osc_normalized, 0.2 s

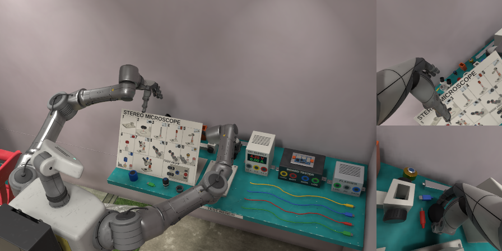R 857 -265 15, 0 -1 -100, 93 -37 0, 53, tips 13 19 134, 25 88 135, 6 88 134, -11 44 67. L 697 48 350, 0 0 -100, -100 0 0, 104, tips 9 10 133, 25 -112 135, 7 -113 135, -11 -113 131. Base. Camera -465 -843 1362, 67 41 -62, 48 -88 -7

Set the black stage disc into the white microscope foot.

[0.001, -0.003, -0.001, 0.000, 0.000, 0.000, 0.29, 0.001, 0.011, -0.001, 0.002, -0.012, 0.000, 0.000, -0.023, -0.001, 0.000, 0.003, -0.011, 0.000, 0.000, 0.000, 0.000, 0.000, 0.000, -1.00, 0.000, 0.000, 0.000, 0.000, 0.000, 0.000, 0.000, 0.000, 0.000, 0.000, 0.000, 0.000, 0.000, 0.000, 0.000]
